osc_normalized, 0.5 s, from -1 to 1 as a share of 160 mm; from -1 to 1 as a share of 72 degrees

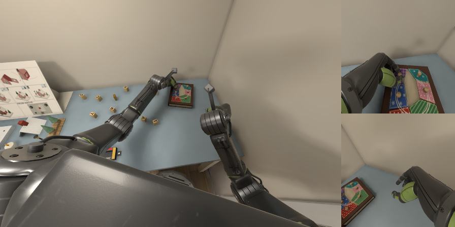R 455 -72 162, 52 33 -79, 52 -85 -1, 12, tips 15 28 124, 15 66 126, 6 44 75, -10 40 66, -21 40 59. L 682 151 49, 29 -56 -78, -88 -47 1, 2, tips 16 -34 124, 16 -58 126, 6 -44 66, -10 -42 58, -21 -41 53. Base. Camera 91 21 608, 53 16 -83, 28 -96 0

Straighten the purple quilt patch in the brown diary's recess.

[0.000, 0.000, 0.000, 0.000, 0.000, 0.000, 0.75, 0.000, 0.000, 0.000, 0.000, 0.000, 0.000, 0.000, 0.000, 0.000, 0.000, 0.000, 0.000, 0.000, 0.000, 0.000, -0.032, 0.022, 0.118, 0.004, 0.000, -0.017, 0.73, 0.002, 0.060, 0.004, -0.007, -0.067, 0.004, 0.001, 0.006, 0.027, 0.002, 0.003, 0.024, -0.001, 0.013, 0.017, 0.000, 0.000, 0.000]
